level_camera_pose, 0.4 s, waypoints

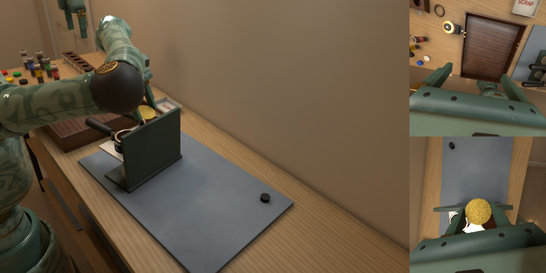R -146 441 761, 35 92 -18, -48 1 -88, 56. L -452 358 1183, -1 100 0, 65 1 -76, 110. Base. Camera 694, 2 56 83, 100 -4 0
R464610440535592482452501412056 L387589546499600500565501424110 B500500500

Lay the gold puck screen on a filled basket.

R446621445526595481438501421053
